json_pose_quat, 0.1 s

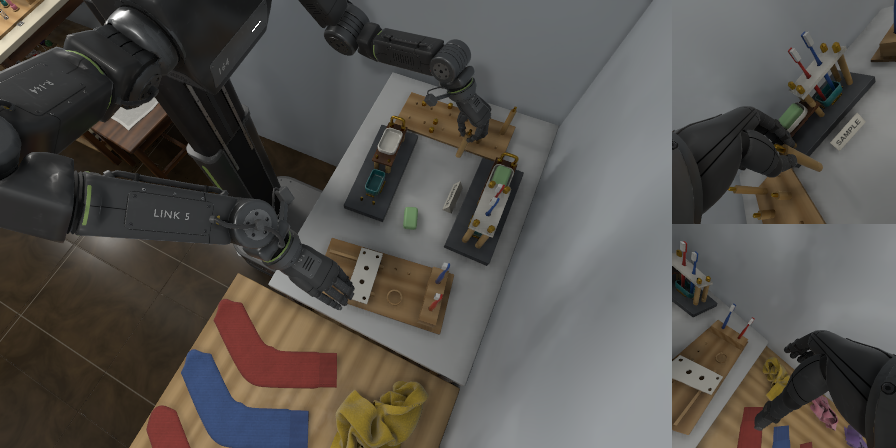R 470 -320 336, 0 0 -100, 100 0 0, 81, tips 13 -10 103, 18 89 104, 3 90 105, -11 90 102, -24 88 86. L 583 202 167, 1 0 -100, -98 19 -1, 8, tips 13 -30 104, 20 -49 105, 6 -52 105, -9 -36 47, -18 -35 43. Base. Camera 613 -443 978, -25 32 -92, 88 46 -8
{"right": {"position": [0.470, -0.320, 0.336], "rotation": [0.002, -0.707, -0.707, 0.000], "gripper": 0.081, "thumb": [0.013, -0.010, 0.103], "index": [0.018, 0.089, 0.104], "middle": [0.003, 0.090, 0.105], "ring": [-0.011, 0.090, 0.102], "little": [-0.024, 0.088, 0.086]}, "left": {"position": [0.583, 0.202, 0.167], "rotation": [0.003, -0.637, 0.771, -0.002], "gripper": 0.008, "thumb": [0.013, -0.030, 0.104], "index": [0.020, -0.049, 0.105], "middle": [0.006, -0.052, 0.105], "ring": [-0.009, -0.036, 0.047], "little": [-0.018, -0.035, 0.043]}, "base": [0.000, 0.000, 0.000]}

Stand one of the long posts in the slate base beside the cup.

{"left": {"position": [0.542, 0.147, 0.172], "rotation": [-0.001, -0.571, 0.821, 0.000], "gripper": 0.000, "thumb": [0.013, -0.040, 0.100], "index": [0.019, -0.045, 0.103], "middle": [0.005, -0.045, 0.102], "little": [-0.018, -0.034, 0.043]}}
